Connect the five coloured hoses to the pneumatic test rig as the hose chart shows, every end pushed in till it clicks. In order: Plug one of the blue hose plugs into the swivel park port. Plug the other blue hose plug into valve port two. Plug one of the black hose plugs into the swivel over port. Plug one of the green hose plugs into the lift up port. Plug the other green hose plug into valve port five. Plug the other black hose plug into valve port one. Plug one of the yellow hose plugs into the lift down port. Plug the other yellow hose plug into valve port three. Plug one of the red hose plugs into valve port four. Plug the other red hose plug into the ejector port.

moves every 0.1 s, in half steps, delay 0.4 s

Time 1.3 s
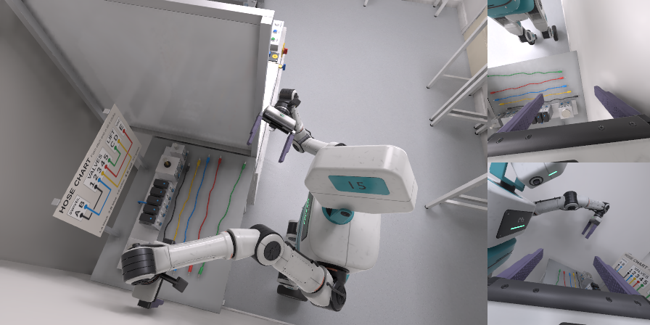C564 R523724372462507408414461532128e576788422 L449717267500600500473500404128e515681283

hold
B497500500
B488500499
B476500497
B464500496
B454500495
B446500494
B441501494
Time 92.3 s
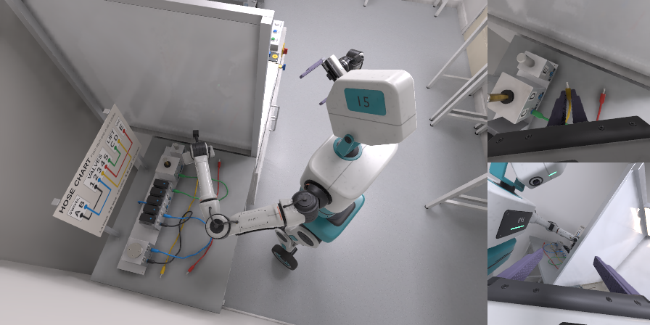C564 R574723446423507437439461569128e645788465 L449796400482594530593506538012e481744309

L497498486500466500500
L495502484500466498500
L493504486502464498500
L490506490502464500500
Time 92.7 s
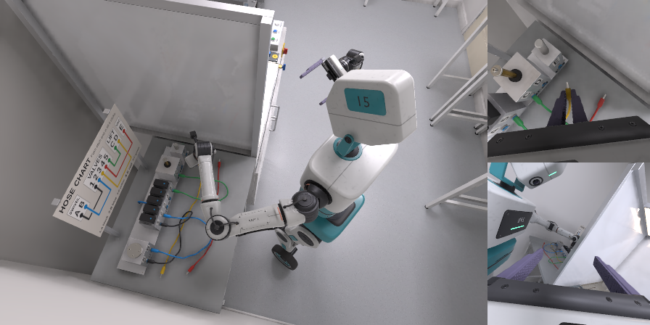C564 R574723446423507437439461569128e645788465 L449794397476594525579504562012e482744308

L490508490500464500500
L488510492500464498500
L482512493502466500500
L482514495502468500500
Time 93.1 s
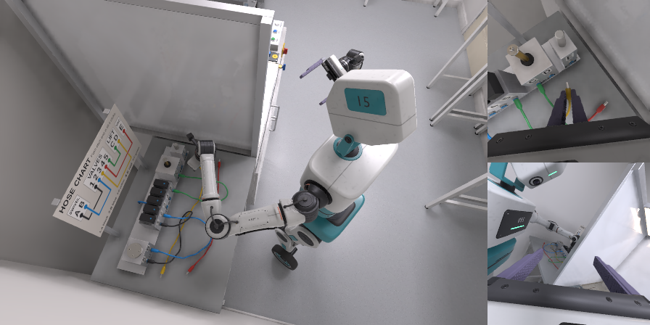C564 R574723446423507437440461569128e645788465 L448794394471594518559502581012e481743309

L482514497502474500500
L478514501500484500500
L478514503
L486508503
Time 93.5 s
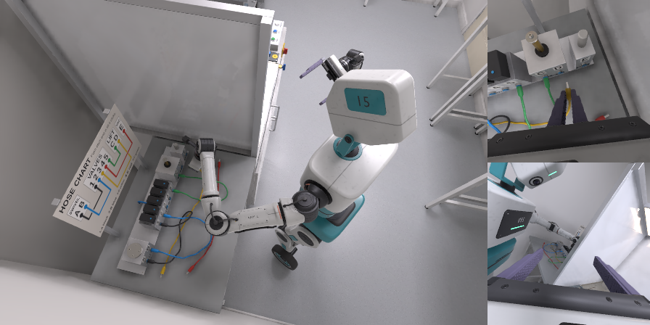C564 R574723446423507437440461569128e645788465 L445796392468594511535501594012e481744312

hold
hold
hold
hold
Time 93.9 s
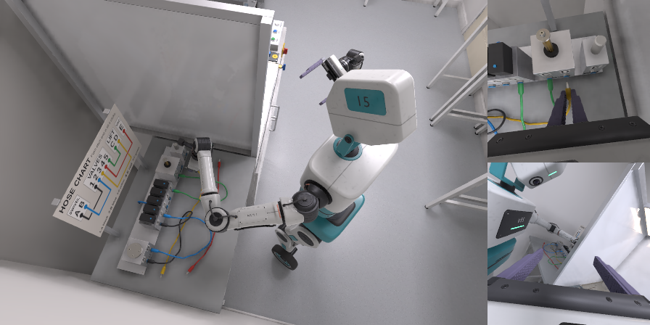C564 R574723446423507437440461569128e645788465 L440799392467594507522501598012e481746315

L496500502
L492500504502502500500
L490500504
L488500502
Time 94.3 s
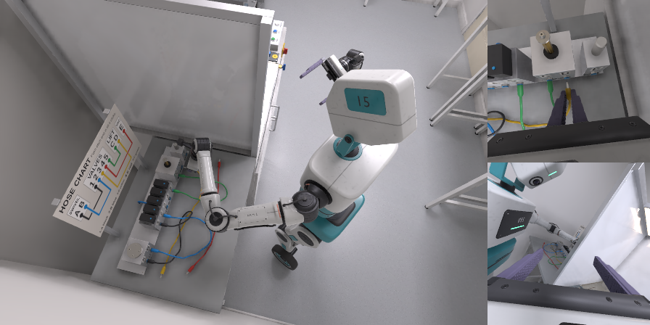C564 R574723446423507437440461569128e645788465 L440800392466594507522501598012e481746315

L488500502
L490498502
L490498502
L486500505
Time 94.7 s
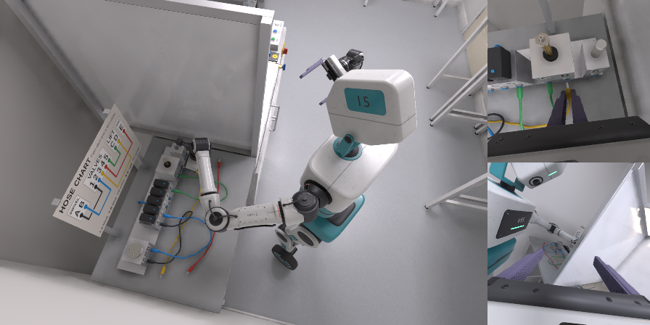C564 R574723446423507437440461569128e645788465 L438800393467594508523500597012e481746316

L486500505
L486500505
L484500505
L482500505
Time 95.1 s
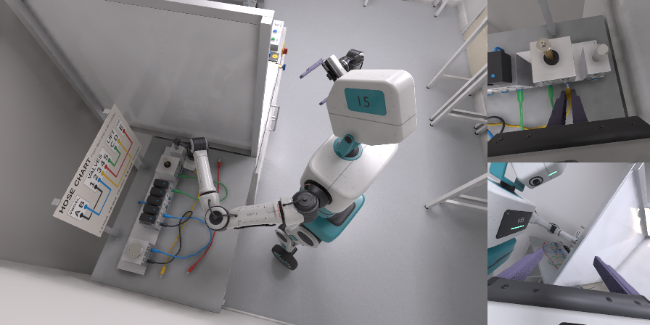C564 R574723446423507437440461569128e645788465 L436800393467594508523500597012e481746317

L478500505
L478500507
L482500505
hold
